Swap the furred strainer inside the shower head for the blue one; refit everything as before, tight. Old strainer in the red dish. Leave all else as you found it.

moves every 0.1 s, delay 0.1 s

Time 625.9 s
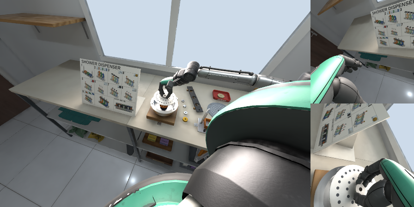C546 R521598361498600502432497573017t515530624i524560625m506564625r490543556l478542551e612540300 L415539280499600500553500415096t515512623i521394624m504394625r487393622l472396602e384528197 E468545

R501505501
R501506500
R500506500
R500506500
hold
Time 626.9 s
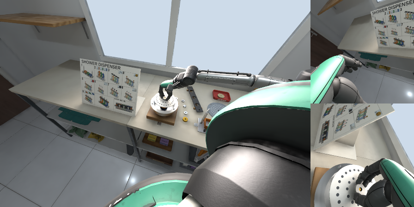C546 R522605361498600502432497573017t515530624i524560625m506564625r490543556l478542551e611537302 L415539280499600500553500415096t515512623i521394624m504394625r487393622l472396602e384528197 E468545

R500523500
R500518500
R501513499t500512497i498494498m500494498
R500506500t500509498i498495499m501495498
hold
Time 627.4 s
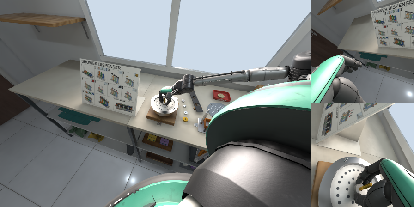C546 R521613361498600502432497573018t515530624i524561625m506564625r490543556l478542551e607528307 L415539280499600500553500415096t515512623i521394624m504394625r487393622l472396602e384528197 E468545

R501502500t500511497i499494498
Rt501513496m500494497
R501502500499500500500t501514496i499493497m499493497
hold
hold
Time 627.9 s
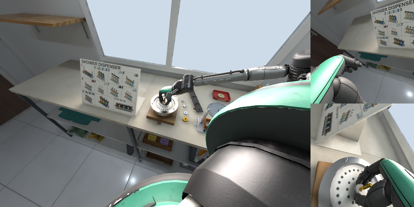C546 R521613361498600502432498573017t515530624i524560625m506564625r490543556l478542551e607527307 L415539280499600500553500415096t515512623i521394624m504394625r487393622l472396602e384528197 E468545

hold
R501501500t500507498i499497499m500497499
R500500500t500499500i500500501m501500500
R500499500i500501500m500501500
R500497500t500498500i500501500m500502500
R501487501t500498500i500502499m500502500
R500475501t500498500i500503500m500503500
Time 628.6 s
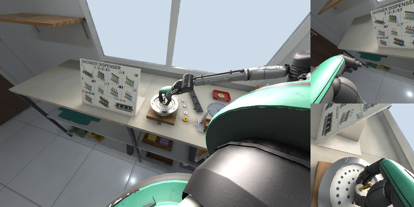C546 R521612361499600501432498573021t515528624i524562625m506566625r490543556l478542551e607527307 L415539280499600500553500415096t515512623i521394624m504394625r487393622l472396602e384528197 E468545

R499468500t500492500i500510500m500508500r500498504l500499502e515538480
R502468499500501500500t500492500i500512500m500508500l501498505e510537482
R517471499500507500500r500498507l500499504e509546473
R534476501500514500500i500504500e510550463
R549488501500519500500r500500503l500500502
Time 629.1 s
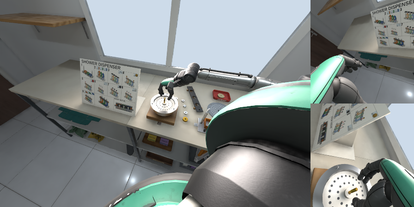C546 R524598361498600502434497575040t514520624i524574625m506575625r490541561l478540555e613545297 L415539280499600500553500415096t515512623i521394624m504394625r487393622l472396602e384528197 E468545

R556500501500520500500r500500502
R559509501500519499500r500500502
R558514501500519499500r500500502l501500502
R557516502500519499500
R557517502500520499500e500511466
